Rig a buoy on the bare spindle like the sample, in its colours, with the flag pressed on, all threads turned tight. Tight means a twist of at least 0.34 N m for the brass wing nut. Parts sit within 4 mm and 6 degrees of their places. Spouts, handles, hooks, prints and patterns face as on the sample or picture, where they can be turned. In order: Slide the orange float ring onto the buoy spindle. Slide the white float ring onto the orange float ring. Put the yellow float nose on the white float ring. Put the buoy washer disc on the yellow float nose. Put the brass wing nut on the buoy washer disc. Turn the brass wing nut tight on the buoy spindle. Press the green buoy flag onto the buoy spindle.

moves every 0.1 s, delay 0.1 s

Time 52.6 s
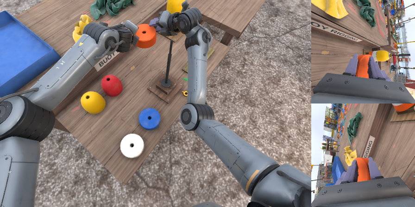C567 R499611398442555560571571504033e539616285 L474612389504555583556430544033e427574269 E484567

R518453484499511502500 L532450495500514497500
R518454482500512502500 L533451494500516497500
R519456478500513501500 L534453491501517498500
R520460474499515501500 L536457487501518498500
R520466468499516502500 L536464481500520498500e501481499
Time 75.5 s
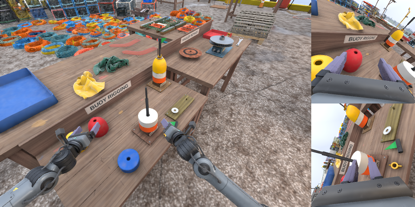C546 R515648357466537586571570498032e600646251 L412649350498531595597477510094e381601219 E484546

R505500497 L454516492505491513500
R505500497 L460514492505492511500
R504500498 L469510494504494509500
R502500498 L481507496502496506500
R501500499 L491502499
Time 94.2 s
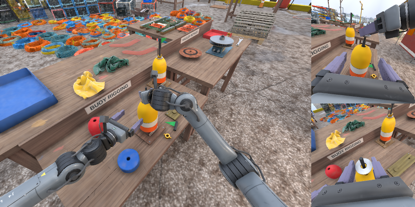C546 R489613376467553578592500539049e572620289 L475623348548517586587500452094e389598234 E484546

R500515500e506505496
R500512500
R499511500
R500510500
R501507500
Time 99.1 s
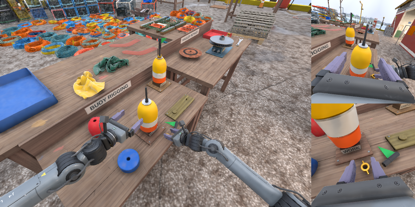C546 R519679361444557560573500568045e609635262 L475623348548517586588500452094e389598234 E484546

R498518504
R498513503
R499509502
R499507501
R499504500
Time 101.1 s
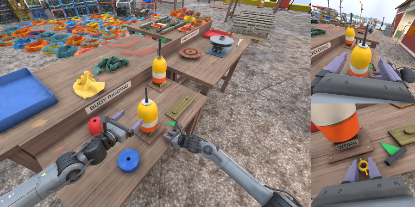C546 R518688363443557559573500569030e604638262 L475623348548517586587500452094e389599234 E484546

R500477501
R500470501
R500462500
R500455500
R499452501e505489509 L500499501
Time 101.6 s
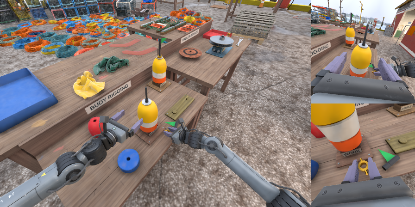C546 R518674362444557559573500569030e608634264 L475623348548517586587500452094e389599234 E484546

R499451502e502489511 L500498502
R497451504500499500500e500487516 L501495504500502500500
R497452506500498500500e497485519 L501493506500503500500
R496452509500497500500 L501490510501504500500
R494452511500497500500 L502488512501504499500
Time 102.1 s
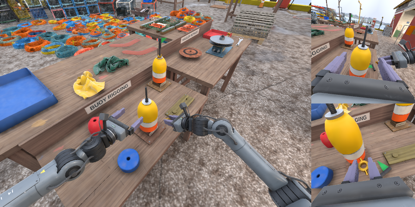C546 R517647364443557559572500570030e609627272 L475621349550517585586500449094e389597235 E484546

R492453513500496500500 L503485514500505499500
R491454515500495500500 L502483516500507500500
R490454516500495500500 L502482517501507499500
R488455515500495500500 L502483517501507499500
R486456514500495500500e476473524 L503487516501509499500
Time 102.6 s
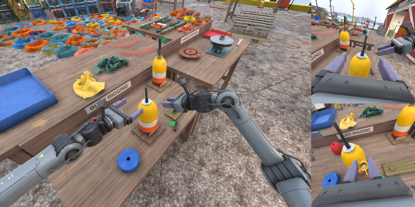C546 R513621371438557554566500575030e602614286 L476613357559515579580499440094e393593240 E484546

R482457513500494500500 L502493515501510499500
R474460509500492500500 L502505514502512499500
R468466505500491500500 L501516512502513498500
R465476500500491500500 L500528507501513498500
R464486496500492500500 L499535502502513499500
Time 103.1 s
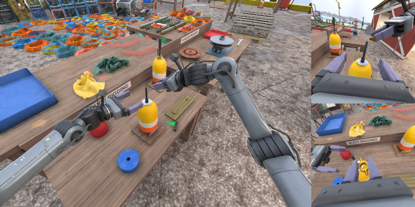C546 R500598377431557545555500584030e587597298 L477613366575511565566499425094e401592247 E484546

R472492495500494500500 L499529500502510499500
R483495497501496500500 L500518500501506499500
R492498499 L501508500
L500502500500501500500
L499500500
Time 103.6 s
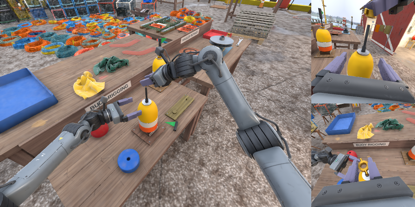C546 R487594375427557538546500589030e578591301 L477625366584509553553500415094e410598252 E484546

hold
L501500501
R500504500499499501500 L504500503
R500508500 L508500505
R500511500 L512501506
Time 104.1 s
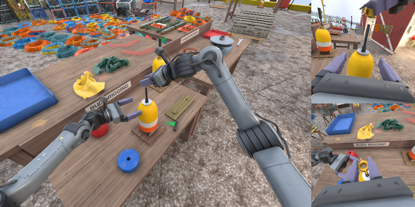C546 R487594375427557537546500589030e578592301 L478625367585509552553500415094e411598253 E484546

R501512500 L513501507
R500515500 L512502508
R500518500 L512502508
R500524500e501517495 L515503509
R500529500 L518504510
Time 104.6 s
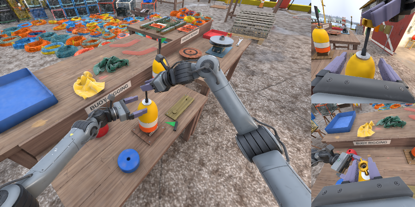C546 R487602375427557537545501589030e579597299 L484626371585509552553500415094e419598257 E484546

R500529500 L517504510
R500525500 L514504509
R500517500 L509504506
R500511500 L504504503
R500509500 L501504501
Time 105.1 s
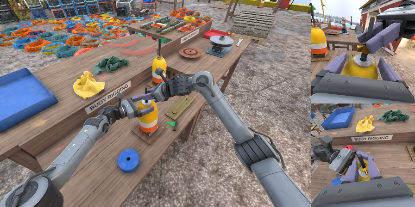C546 R487616375427557537545501589030e580605296 L492628376585509552552500415094e431599261 E484546

R499508500 L501505500500500500485
R500506500500501500500 L501504501
R500505500500502500500 L501503501
R500503500500505500500
R500501500500508501500
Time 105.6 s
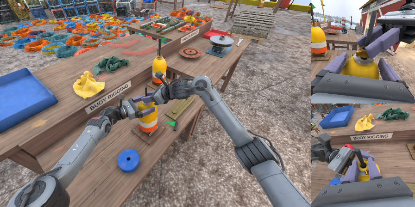C546 R487620375427557538547500588030e581607295 L493630376585509552553500415092e434600261 E484546

R500501500500510501500
R500501500500511500500
R500501500500509500500
R500501500499506501540
R500501500499503501500
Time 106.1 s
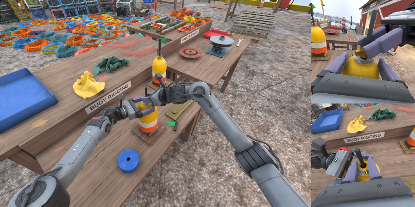C546 R488620375435557550561500579030e582611293 L493630376585508552552500415092e435600261 E484546

R499501500500501500500
hold
R500500500
hold
hold
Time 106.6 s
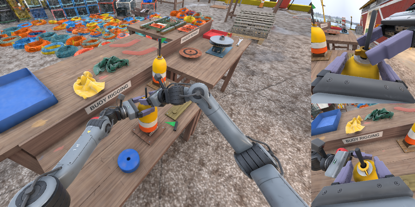C546 R488621376436557552564500577070e582611293 L493630376585508552553500415092e435600261 E484546

hold
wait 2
R512493497494500493500
R525487496488500486500
R531487504492501489500
R530495512e505487504
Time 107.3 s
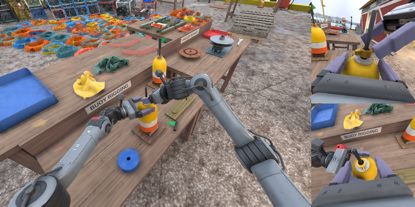C546 R493618375443567547564501577070e580604297 L493630376585508552553500415092e435600262 E484546

R519501520
R506502525
R499506518 L500501500499500500500
R499511504500500500500
R499510489
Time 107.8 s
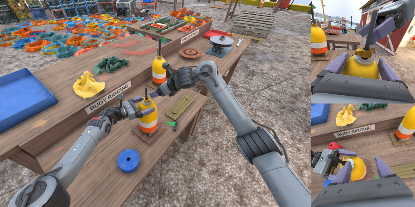C546 R501618385446570545564500577070e579598299 L493630376585509553553500415092e435600261 E484546

R498504481
R492501481
R485501484
R480501491
R482501498
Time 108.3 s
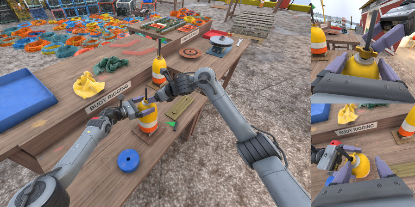C546 R498620377446570546565500576070e581603297 L493630376585508552553500415092e434600261 E484546

R502497500
R523494502
R525492520
R511492536
R487495534
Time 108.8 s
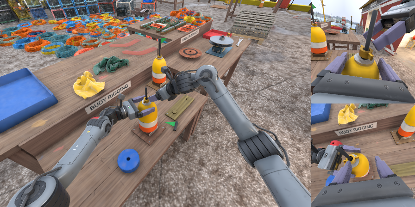C546 R501618381446571545564500577070e581599298 L493630376585509553553501415092e434599262 E484546

R473500522
R480508509
R495512500
R510509493e508515497
R518504488
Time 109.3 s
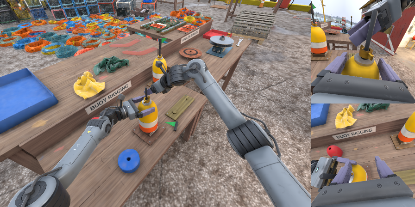C546 R494620391446571545564500577070e571592301 L493630376585509552553500415092e435600261 E484546

R519503481
R514503476
R502503474
R488501476
R478501485
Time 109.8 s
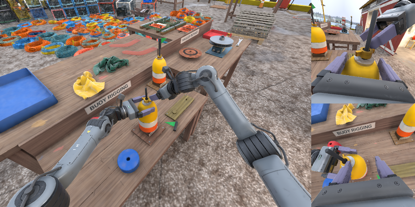C546 R501620381446570546565500576070e581602297 L493630376585509552553500415092e434600261 E484546

R477500494
R499497498
R522494502
R525492520
R510492536
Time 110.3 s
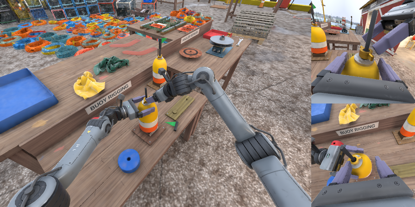C546 R499619377446571546564500577070e581602297 L493630376585509553553500415092e435600261 E484546

R487495534
R473500521
R480508509
R495513501
R510510493
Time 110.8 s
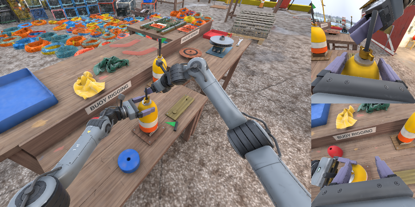C546 R494618391445571545564500577070e571592301 L493630376585508552553500415092e435600261 E484546

R518503487
R519502481e521519493
R514503477
R502503474
R488501475
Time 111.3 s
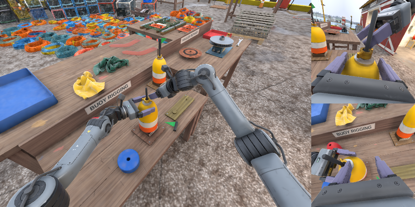C546 R501621384446570546564500576070e580600298 L493630376585509552553500415092e434600261 E484546

R478500486
R477500495
R499497498
R523494501
R525492519
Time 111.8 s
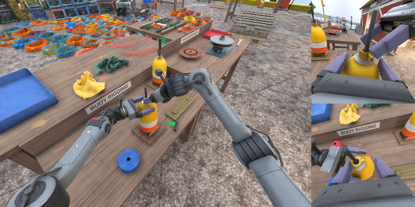C546 R495620377446571545564500577070e579603297 L493630376585508552553500415092e435600261 E484546

R510493536
R487495534
R473500522
R480507509
R495512501
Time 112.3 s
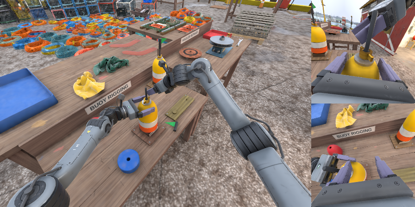C546 R496618390445571545564500577070e572592301 L493630376585509553553500415092e434600261 E484546

R510510494
R518504487
R519502481
R514503476e519519492
R501503474
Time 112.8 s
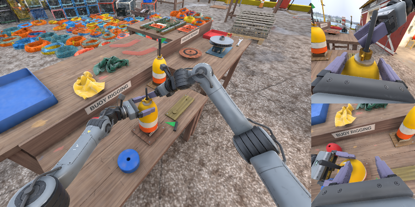C546 R500621386446570546564500576070e579598299 L493630376585509552552500415092e434600261 E484546

R488501476
R478500486
R477500495
R499497498
R522494502
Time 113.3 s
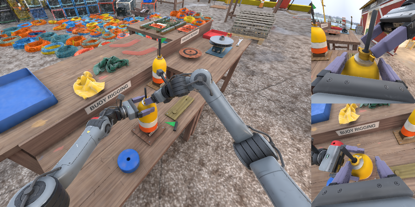C546 R494621377446571546564500577070e578603297 L493630376585508553553500415092e434600261 E484546

R525492520
R510492536
R486495534
R471499522
R479501509
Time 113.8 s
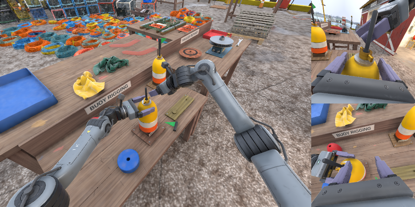C546 R499618389445571545564500577070e576594300 L493630377585509553553500415092e434600261 E484546

R493501502
R500500500
hold
hold
hold
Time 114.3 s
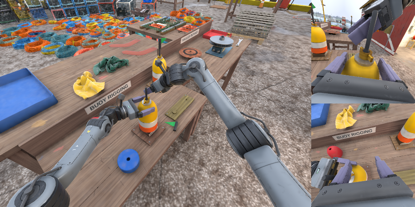C546 R493618391446571545564500577070e570591301 L493630376585509553553500415092e434600261 E484546

hold
R499501500
hold
R499500499
hold
hold
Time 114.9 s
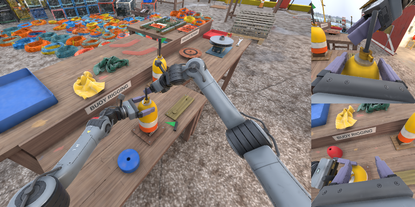C546 R493618391446571545564500577070e570591301 L493630376585509553553500415092e434600261 E484546

R513501495
R525501489
R525501478e527520493
R515499468e523523491
R494500469
